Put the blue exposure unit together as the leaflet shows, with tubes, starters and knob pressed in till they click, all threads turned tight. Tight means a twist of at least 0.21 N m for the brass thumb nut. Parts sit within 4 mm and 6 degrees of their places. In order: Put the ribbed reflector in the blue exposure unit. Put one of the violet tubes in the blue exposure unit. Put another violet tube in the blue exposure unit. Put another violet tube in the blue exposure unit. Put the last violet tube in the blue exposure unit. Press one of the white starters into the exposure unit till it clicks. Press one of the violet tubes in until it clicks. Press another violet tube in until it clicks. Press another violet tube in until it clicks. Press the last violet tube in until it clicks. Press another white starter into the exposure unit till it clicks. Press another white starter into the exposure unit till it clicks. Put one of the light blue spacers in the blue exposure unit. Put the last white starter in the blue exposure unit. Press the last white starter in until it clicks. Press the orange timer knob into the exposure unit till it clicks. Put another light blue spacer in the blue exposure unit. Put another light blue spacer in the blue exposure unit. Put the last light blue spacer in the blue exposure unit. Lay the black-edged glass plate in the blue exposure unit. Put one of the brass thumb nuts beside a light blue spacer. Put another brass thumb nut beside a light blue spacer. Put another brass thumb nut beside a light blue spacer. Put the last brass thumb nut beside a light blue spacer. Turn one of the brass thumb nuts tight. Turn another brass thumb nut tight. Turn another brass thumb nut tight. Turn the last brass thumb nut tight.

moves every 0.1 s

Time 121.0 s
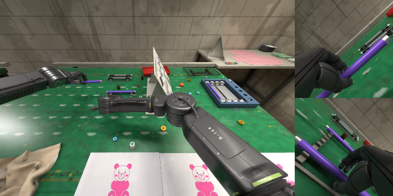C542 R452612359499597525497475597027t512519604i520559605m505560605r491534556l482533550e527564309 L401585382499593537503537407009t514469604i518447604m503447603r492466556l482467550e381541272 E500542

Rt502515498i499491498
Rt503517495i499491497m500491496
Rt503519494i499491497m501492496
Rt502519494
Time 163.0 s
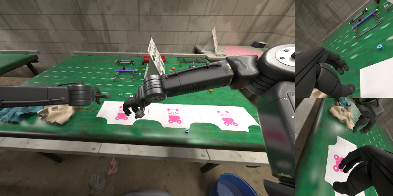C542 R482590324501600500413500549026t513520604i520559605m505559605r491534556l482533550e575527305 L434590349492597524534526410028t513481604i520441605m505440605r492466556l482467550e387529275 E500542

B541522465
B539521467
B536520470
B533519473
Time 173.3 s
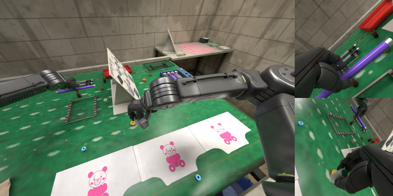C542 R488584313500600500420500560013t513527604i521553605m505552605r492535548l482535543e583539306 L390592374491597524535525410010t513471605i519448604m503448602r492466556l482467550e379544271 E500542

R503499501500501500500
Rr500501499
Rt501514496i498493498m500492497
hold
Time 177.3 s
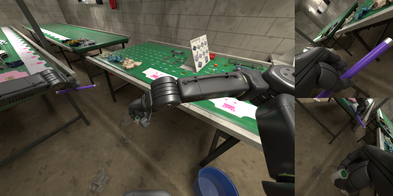C542 R489584314500600500421500561014t513526605i520553605m505552605r492536547l482535543e584539308 L390592374491597524535525410010t513471605i519448604m503448602r492466556l482467550e379544277 E500542

B437460558
B437460558
B437460558
B438461557
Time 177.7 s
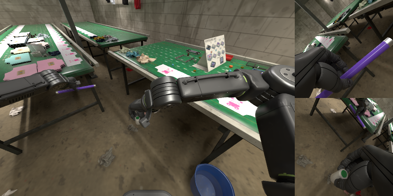C542 R489584314500600500421500561014t513526605i520553605m505552605r492536547l482535543e584539308 L390592374491597524535525410010t513471605i519448604m503448602r492466556l482467550e379544277 E500542

B439462556
B440463555
B441463554
B443464553
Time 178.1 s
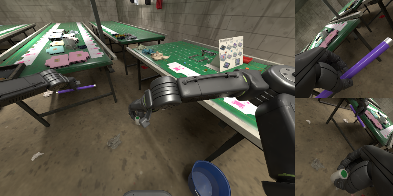C542 R489584314500600500421500561014t513526605i520553605m505552605r492536547l482535543e584539308 L390592374491597524535525410010t513471605i519448604m503448602r492466556l482467550e379544277 E500542

B444465552
B445466551
B446467549
B448468547
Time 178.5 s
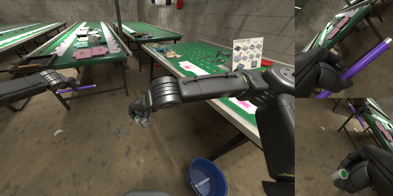C542 R489584314500600500421500561014t513526605i520553605m505552605r492536547l482535543e584539307 L390592374491597524535525410010t513471605i519448604m503448602r492466556l482467550e379544276 E500542

B450469545
B453471544
B455472542
B456474540
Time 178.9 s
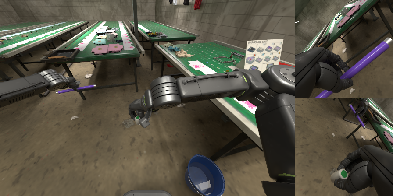C542 R489584314500600500421500561014t513526605i520553605m505552605r492536547l482535543e583539307 L390592374491597524535525410010t513471605i519448604m503448602r492466556l482467550e379544275 E500542

B458475538
B461476536
B463478533
B466480531
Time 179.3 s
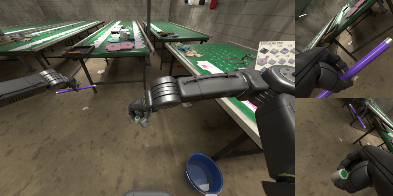C542 R489584314500600500421500561014t513526605i520553605m505552605r492536547l482535543e583539307 L390592374491597524535525410010t513471605i519448604m503448602r492466556l482467550e379544274 E500542

B469481529
B471483527
B473485524
B476486521
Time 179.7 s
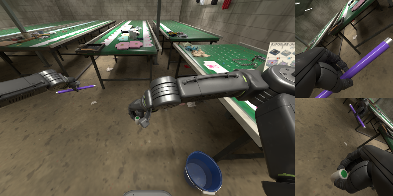C542 R489584314500600500421500561014t513526605i520553605m505552605r492536547l482535543e583539307 L390592374491597524535525410010t513471605i519448604m503448602r492466556l482467550e379544273 E500542

B479488518
B482490516
B486491513
B489493511
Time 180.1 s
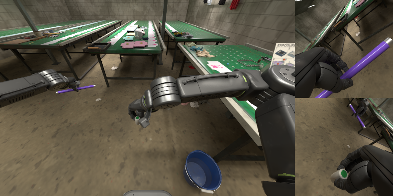C542 R489584314500600500421500561014t513526605i520553605m505552605r492536547l482535543e583539306 L390592374491597524535525410010t513471605i519448604m503448602r492466556l482467550e379544272 E500542

B491495508
B494497505
hold
hold
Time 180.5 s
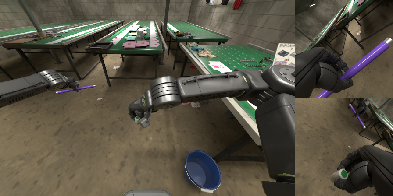C542 R489584314500600500421500561014t513526605i520553605m505552605r492536547l482535543e583539306 L390592374491597524535525410010t513471605i519448604m503448602r492466556l482467550e379544271 E500542

hold
hold
hold
hold
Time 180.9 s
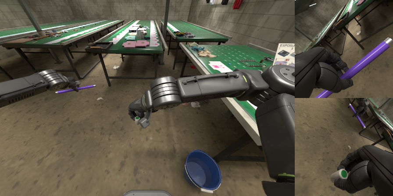C542 R489584314500600500421500561014t513526605i520553605m505552605r492536547l482535543e583539306 L390592374491597524535525410010t513471605i519448604m503448602r492466556l482467550e379544271 E500542

hold
hold
B500499500
B498492499
B494480499
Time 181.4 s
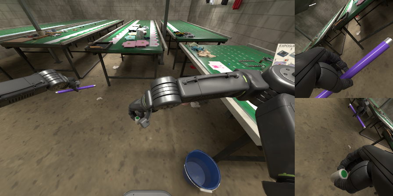C542 R489584314501600500421501561014t513526605i520553605m505552605r492536547l482535543e585539305 L390592374491597523536525410010t513471605i519448604m503448602r492466556l482467550e381544270 E500542

B491467498
B489457497
B486449497
B484443497
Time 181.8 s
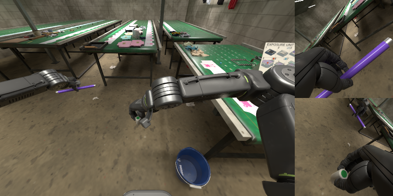C542 R490584313500600500421500561014t513526605i520553605m505552605r492536547l482535543e581539306 L390592374491597524535525410010t513471605i519448604m503448602r492466556l482467550e376543271 E500542

B484440496
B484440496
B485443497
B486448497
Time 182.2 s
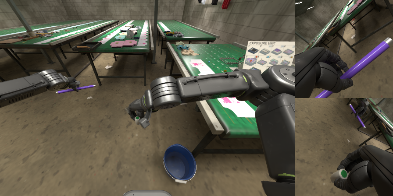C542 R489584314500600500421500561014t513526605i520553605m505552605r492536547l482535543e580539307 L389591374491597524535525410010t513471605i519448604m503448602r492466556l482467550e376544271 E500542

B488455497
B490465498
B493476499
B497488499
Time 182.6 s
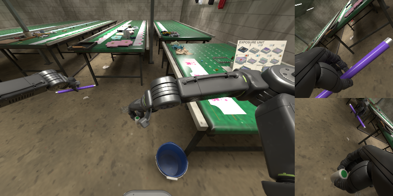C542 R489584314500600500421500561014t513526605i520553605m505552605r492536547l482535543e581539306 L389591374490597524535526410010t513471605i519448604m503448602r492466556l482467550e377544271 E500542

B500494499
B500491500
B500482500
B500472500
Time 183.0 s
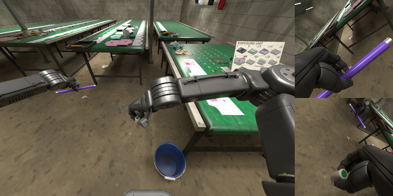C542 R490584314501600500421501561014t513526605i520553605m505552605r492536547l482535543e584539306 L390592374491597524536525410010t513471605i519448604m503448602r492466556l482467550e380544270 E500542

B500463500
B500455500
B500449500
B500444500
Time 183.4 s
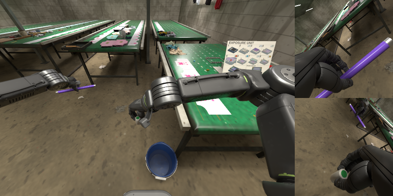C542 R489584314500600500421500561014t513526605i520553605m505552605r492536547l482535543e581539306 L390592374491597524535525410010t513471605i519448604m503448602r492466556l482467550e377544271 E500542

B500439500
B500435500
B500432500
B500431500
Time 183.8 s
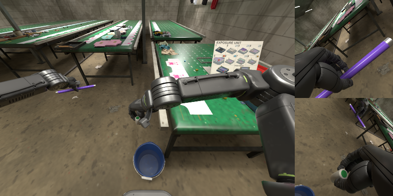C542 R489584314500600500421500561014t513526605i520553605m505552605r492536547l482535543e584539306 L390592374491597524535525410010t513471605i519448604m503448602r492466556l482467550e380544271 E500542

B500432500
B500433500
B500435500
B500439500
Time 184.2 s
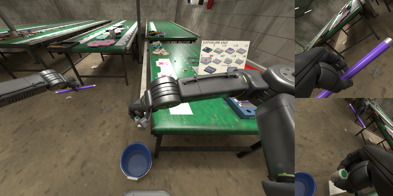C542 R489584314500600500421500561014t513526605i520553605m505552605r492536547l482535543e580539306 L389592374491597524535525410010t513471605i519448604m503448602r492466556l482467550e376544270 E500542

B500444500
B500450500
B500456500
B500464500
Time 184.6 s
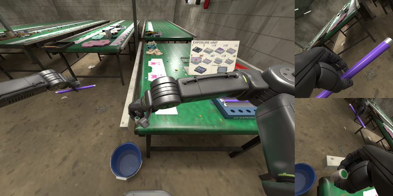C542 R489584314500600500421500561014t513526605i520553605m505552605r492536547l482535543e581539306 L389591374490597524535525410010t513471605i519448604m503448602r492466556l482467550e377544270 E500542

B500472500
B500481500
B500490500
B502495499
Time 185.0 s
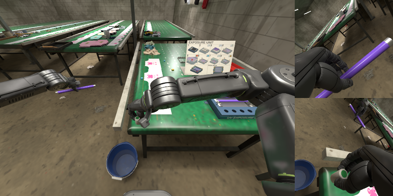C542 R489584314500600500421500561014t513526605i520553605m505552605r492536547l482535543e582539306 L389591374490597524535525410010t513471605i519448604m503448602r492466556l482467550e378544270 E500542

B506492494
B512484487
B518474479
B523465473
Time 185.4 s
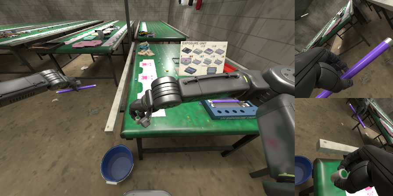C542 R490584314501600500421500561014t513526605i520553605m505552605r492536547l482535543e582539306 L391592375491597524535525410010t513471605i519448604m503448602r492466556l482467550e378544269 E500542

B527457468
B530452463
B533448460
B535446458
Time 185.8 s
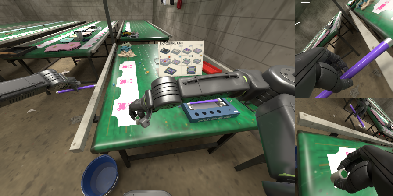C542 R489584314500600500421500561014t513526605i520553605m505552605r492536547l482535543e584539306 L390592374491597524535525410010t513471605i519448604m503448602r492466556l482467550e380544271 E500542

B536445457
B535445458
B533447460
B531451462
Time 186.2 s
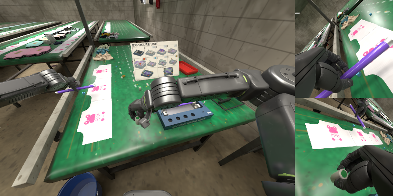C542 R489584313500600500421500561014t513526605i520553605m505552605r492536547l482535543e579539305 L389592374491597523535525410010t513471605i519448604m503448602r492466556l482467550e376544266 E500542

B528457466
B524464472
B519471478
B513480484
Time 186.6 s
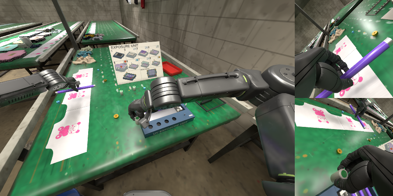C542 R489584313500600500421500561014t513526605i520553605m505552605r492536547l482535543e583539305 L389592374490597523535525410010t513471605i519448604m503448602r492466556l482467550e378544269 E500542

B507489491
hold
hold
hold
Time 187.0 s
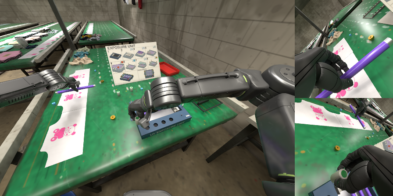C542 R489584314500600500421500561014t513526605i520553605m505552605r492536547l482535543e584539306 L390592374491597524536525410010t513471605i519448604m503448602r492466556l482467550e380544271 E500542

hold
hold
hold
hold
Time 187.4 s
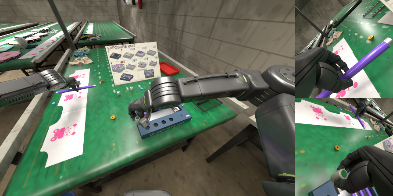C542 R489584314500600500421500561014t513526605i520553605m505552605r492536547l482535543e583539306 L390592374491597524535525410010t513471605i519448604m503448602r492466556l482467550e379544270 E500542

hold
R515500502 L511491496499500500500
R531500505 L524484493498500499500
R550500508 L545484488497500499500
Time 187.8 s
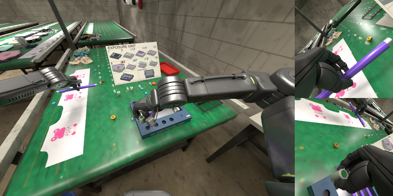C542 R495584315500600500421500561014t513526605i520553605m505552605r492536547l482535543e588540304 L394589373491597522536524410010t513471605i519448604m503448602r492466556l482467550e380543271 E500542

R563500510 L562490484495500498500
R570501512t500516494 L572495481494500498500e515486520
R573501513t501519493i498492497m500491496 L575499480493500497500e520485526
R573501513t501521492i498490496m500490495 L576499480492500497500e523484528
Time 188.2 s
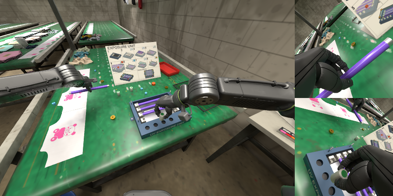C542 R518585320500600500421500561013t512526604i519553605m505552605r492536547l482535543e607544290 L418587367494599516536517408010t513471605i519448604m503448602r492466556l482467550e383539276 E500542

R573500512m500489495 L576499479492500497500e528483531
R573500513 L577499479492500497500e534480533
R574500513t502521492i499490497 L577499479493500497500e541472532
R574501513 L576499480493500497500e549466531
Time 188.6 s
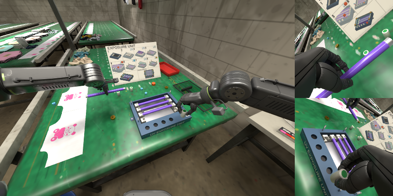C542 R543585325499600500421500561013t512526604i520552605m506552605r492536547l482535543e621549271 L444587360497600507537508407010t513471605i519448604m503448602r492466556l482467550e393532287 E500542

R574501513 L575499480493500497500e554464528
R573501512500501499500 L575499479493500497500e558468526
R570500512 L575500479493500497500e563469522
R561500510 L575500479493500497500e564476519
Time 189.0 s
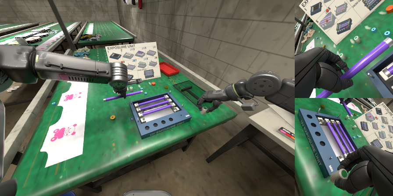C542 R567586329499600500421500561013t512526604i520552605m506552605r492536547l482535543e626552256 L470588354500600499537499407010t513471605i519448604m503448602r492466556l482467550e412520296 E500542

R548500508 L574500480492500497500e567478514
R529500505 L574499480492500497500e565486512
L574499480493500497500e563495511
R503499500 L574501479493500496500e560504511
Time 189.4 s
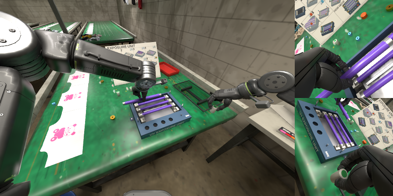C542 R577586331500600500421500561013t512526604i520552605m506552605r492536547l482535543e627553252 L492588348503600491537491408010t513471605i519448604m503448602r492466556l482467550e434514301 E500542

L571506480493500496500e560507508
L560520483495500497500
L545535487497500498500e539529513
L526543492e520542518
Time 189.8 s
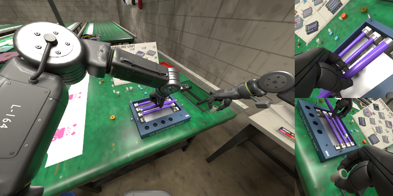C542 R577586332500600500421500561013t512526604i520552605m506552605r492536547l482535543e627553253 L516595342506599484537483409010t513471605i519448604m503448602r492466556l482467550e453519304 E500542

Rt503521492 L511542496e507541517
L502528498
L499514498
hold
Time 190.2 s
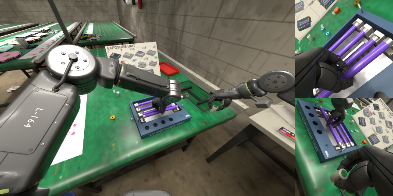C542 R577586331500600500421500561013t512526604i520553605m506552605r492536547l482535543e627553252 L518604341506599484537483409010t513471605i519448604m503448602r492466556l482467550e455529308 E500542

hold
hold
hold
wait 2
R497499498 L498500499
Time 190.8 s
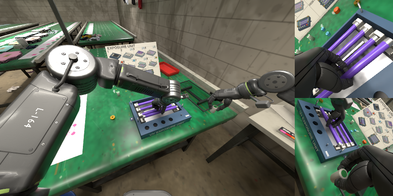C542 R577586331500600500421500561013t512526604i520553605m506552605r492536547l482535543e627553253 L517605341506599484537483409010t513471605i519448604m503448602r492466556l482467550e454529308 E500542

hold
hold
L498499500
hold
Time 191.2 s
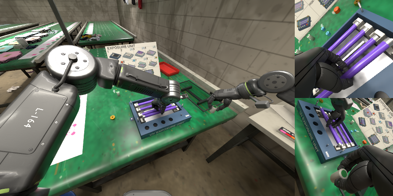C542 R577586331500600500421500561013t512526604i520553605m506552605r492536547l482535543e627553253 L517605342506599484537483409010t513471605i519448604m503448602r492466556l482467550e454529308 E500542

Rt504521492
hold
L499501499500500499500
L499503498501500498500
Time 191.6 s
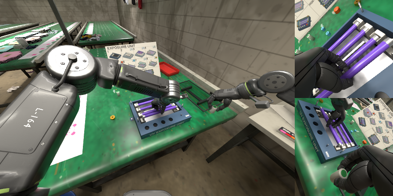C542 R577586331500600500421500561013t514526604i520553605m506552605r492536547l482535543e627553253 L517605342507599484537483409010t513471605i519448604m503448602r492466556l482467550e454529308 E500542

L499505498501501497500
L499506498
L499506498
Rt501517494i499492497m499490495 L499506498
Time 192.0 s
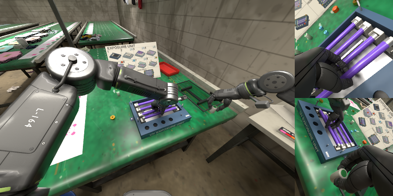C542 R577586331500600500421500561013t514526604i520553605m506552605r492536547l482535543e627553253 L517607341509598485536483408010t513471605i519448604m503448602r492466556l482467550e453530309 E500542

Rt501514495i499493498m499491496 L499506499
L499507499
L499507499
L499507499
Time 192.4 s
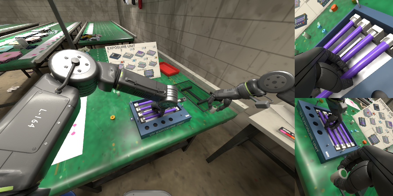C542 R577586331500600500421500561014t514526604i520553605m506552605r492536547l482535543e627553253 L517610341509598485536483408010t513471605i519448604m503448602r492466556l482467550e453532309 E500542

L499506499
L499504499
hold
R499499500 Lm500505498
L499502500500500499500
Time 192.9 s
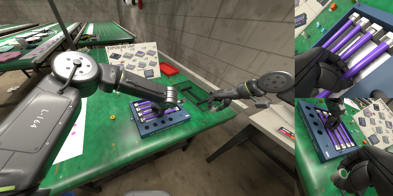C542 R577586331500600500421500561014t514526604i520553605m506551605r492536547l482535543e627553253 L517611341509599485536483408010t513471605i519448604m503449602r492466556l482467550e454533310 E500542

Rt500515495m499492496
hold
Lt501488496i499505498m501503498
L498501500t500498500i500501500m500501500
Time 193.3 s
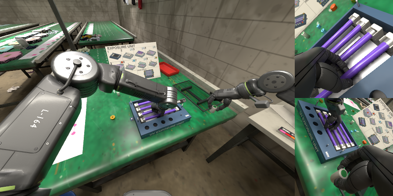C542 R577586332500600500421500561014t514526604i520553605m505551605r492536547l482535543e627553253 L517611342509599486536483408010t513471605i519448604m502449602r492466556l482467550e454533310 E500542

Lt500501500i500499500m500499500
Lt500501500i500498500m500498500
L498500499t500501499i500498500m500497500
Lt500502499i500497500m499495500
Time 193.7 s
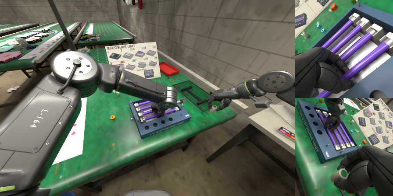C542 R577586332500600500421500561014t513526604i520553605m505551605r492536547l482535543e627553253 L517611341509599486536483408013t513473605i519446604m503449602r492466556l482467550e453533310 E500542

Lt500508500i500494501m500490502
L498500500t500510500i501495501m501486503
Lt499511500i501497501m502483504
L499499500t499512500m502480505
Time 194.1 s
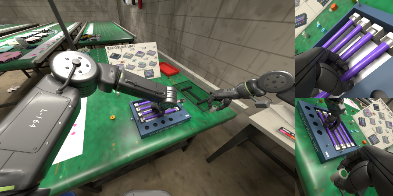C542 R577586332500600500421500561014t513526604i520553605m505551605r492536547l482535543e627553253 L517611341509598485536483408017t514474604i520441605m503448602r492466556l482467550e453533310 E500542

Rt499514496 L499496501500500500500t498513500m503478504
L499487501502500501500t498514501m504477504
L498480501505500503500t498515501m504477502
L499480499511499507500t499514501m504479501e507493497
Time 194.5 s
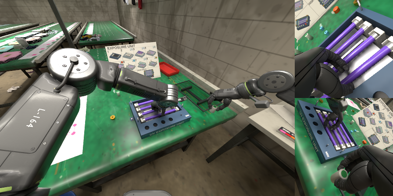C542 R577586332500600500421500561014t512525604i520552605m505551605r492536547l482535543e627553253 L517607342508599488537486408033t512481603i520441605m507431606r492466556l482467550e453530309 E500542

L501485497513499508500m502488500e511499498
L502491496510499506500t500499501m498506500e509503500
Rt501515495i499494498 Lt501493501m497515500
L499498499502500501500t501491500m497517499
